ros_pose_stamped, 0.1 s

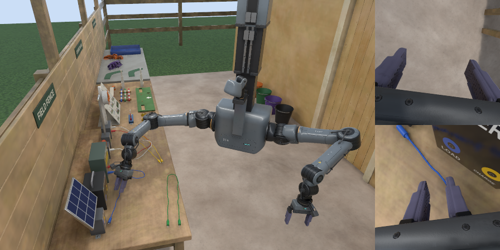R 593 -540 76, 54 -8 -84, -15 -99 0, 28. L 395 402 24, 14 -6 -99, 37 -92 11, 94. Base. Camera 1463 249 1127, -80 -34 -50, -39 92 0
right_pose: {position: {x: 0.5933, y: -0.5401, z: 0.0761}, orientation: {x: 0.957, y: -0.073, z: 0.281, w: 0.021}}
right_gripper: {position: 0.0282}
left_pose: {position: {x: 0.3952, y: 0.4022, z: 0.0236}, orientation: {x: 0.978, y: 0.192, z: 0.065, w: 0.042}}
left_gripper: {position: 0.0940}
base: {forward: 0.0000, left: 0.0000, turn_left: 0.000}

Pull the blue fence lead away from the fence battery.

right_pose: {position: {x: 0.5976, y: -0.5362, z: 0.0730}, orientation: {x: 0.957, y: -0.071, z: 0.281, w: 0.021}}
left_pose: {position: {x: 0.3948, y: 0.4019, z: 0.0234}, orientation: {x: 0.978, y: 0.192, z: 0.065, w: 0.043}}
base: {forward: 0.0001, left: -0.0002, turn_left: 0.000}
